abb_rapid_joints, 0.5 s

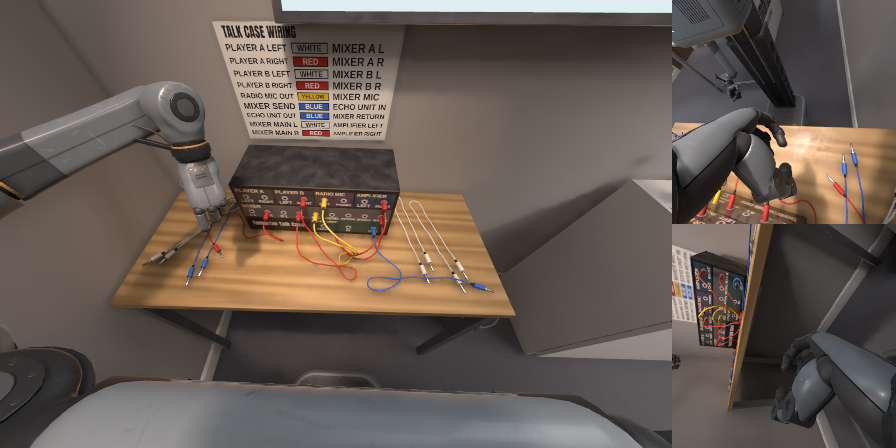R joints -53 24 -25 74 -28 67 129, 87 -146 736, 21 96 20, 87 -9 -49, 13, tips 17 26 108, 26 67 109, 6 44 75, -13 41 67. L joints 54 80 -50 98 -77 105 69, 447 309 1050, 18 33 -93, 78 52 34, 12, tips 17 -27 108, 26 -67 109, 6 -44 75, -13 -40 67. Torso joints 691. Base. Head 2 52. Camera 125 2 1439, 61 2 -79, 3 -100 0
T_ROB_R: MoveAbsJ [-53.3,23.7,-24.9,74.4,-28.3,67.4,128.7], vmax, fine, tool0;
T_ROB_R: g_MoveTo 12.7;
T_ROB_R: Set_thumb [17.4,26.0,107.9];
T_ROB_R: Set_index [25.8,66.6,108.8];
T_ROB_R: Set_middle [5.6,43.8,74.8];
T_ROB_R: Set_ring [-13.1,40.7,67.1];
T_ROB_L: MoveAbsJ [54.2,80.4,-50.1,97.6,-77.1,105.5,69.3], vmax, fine, tool0;
T_ROB_L: g_MoveTo 12.3;
T_ROB_L: Set_thumb [17.3,-26.5,107.5];
T_ROB_L: Set_index [25.8,-66.7,108.8];
T_ROB_L: Set_middle [5.6,-44.0,74.7];
T_ROB_L: Set_ring [-13.1,-40.1,66.6];
Set_torso [691.1];
Set_base [0.0,0.0,0.0];
Set_head [1.9,52.1];

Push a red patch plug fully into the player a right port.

T_ROB_R: MoveAbsJ [-53.3,23.7,-24.9,74.3,-28.3,67.4,128.7], vmax, fine, tool0;
T_ROB_R: Set_thumb [17.7,25.3,108.4];
T_ROB_R: Set_index [25.4,66.5,108.7];
T_ROB_R: Set_middle [5.6,43.8,74.9];
T_ROB_R: Set_ring [-13.3,40.7,66.5];
T_ROB_L: MoveAbsJ [47.8,81.7,-51.1,81.7,-66.3,100.9,81.7], vmax, fine, tool0;
T_ROB_L: g_MoveTo 12.4;
T_ROB_L: Set_thumb [17.3,-26.2,107.4];
T_ROB_L: Set_index [26.0,-66.5,109.1];
T_ROB_L: Set_middle [5.6,-43.6,74.4];
T_ROB_L: Set_ring [-13.3,-39.9,66.4];
Set_head [1.8,52.1];
